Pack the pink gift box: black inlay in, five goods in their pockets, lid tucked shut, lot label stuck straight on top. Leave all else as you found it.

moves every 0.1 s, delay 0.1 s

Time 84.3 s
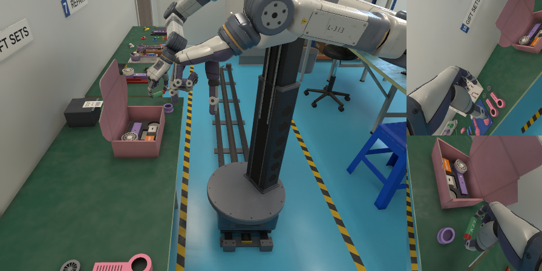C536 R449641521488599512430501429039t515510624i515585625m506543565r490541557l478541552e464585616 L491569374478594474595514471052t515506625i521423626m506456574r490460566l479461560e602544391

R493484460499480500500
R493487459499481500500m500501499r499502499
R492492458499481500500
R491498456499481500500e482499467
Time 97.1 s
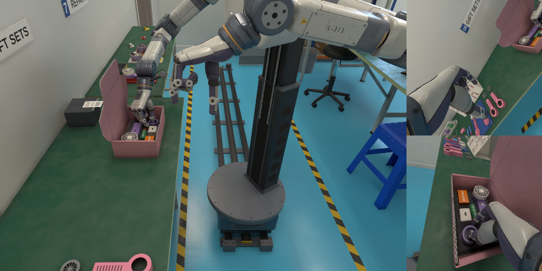C536 R445659486529594483448501415003t515534624i516560625m507545563r490541556l478542551e457594594 L491569374478594474595514471052t515506625i521423626m506456574r490460566l479461560e602544391

Rm500499507r500499504l501498506
R500499500r500500503l500499504
R500493500i500501500m500500505r500500502l500500503
R499484500r500500502l500500502e495491503
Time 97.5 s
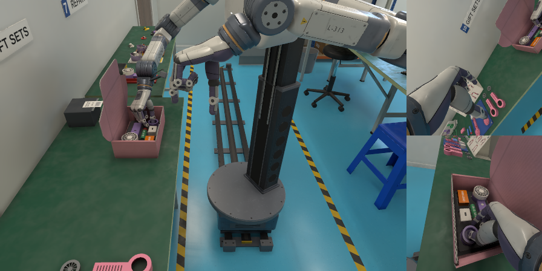C536 R445659486529594483448501415004t515533624i516561625m507543571r490540562l479539556e457594594 L491569374478594474595514471052t515506625i521423626m506456574r490460566l479461560e602544391

R499474500m500500502r500500502
R500468500r500500502
R500470500r500500502l501500501
R500476500
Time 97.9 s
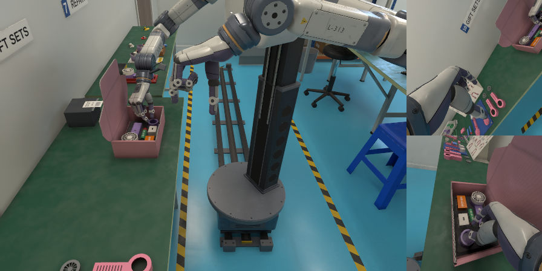C536 R444650486529594483448501415005t515533624i516562625m507543574r490540564l478539558e455590596 L491569374478594474595514471052t515506625i521423626m506456574r490460566l479461560e602544391

R500487501r500500501l500500501
R500495500l500500501
hold
hold
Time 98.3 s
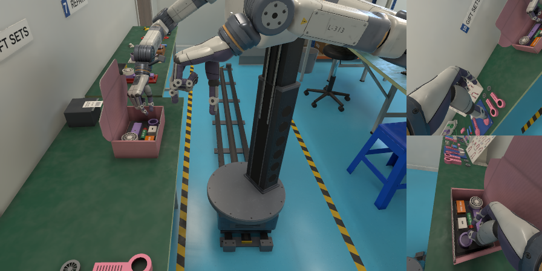C536 R444643486529594483448501415005t515533624i516562625m507543574r490540565l479539559e454588597 L491569374478594474595514471052t515506625i521423626m506456574r490460566l479461560e602544391

hold
R501494504499504499500t500489500i499510500 L490506501499498497500t500489500i494503500
R501487510498508498500 L478512502499495494500
R501481517497513498500t500490500 L463518504499492492500t500490500i496503500
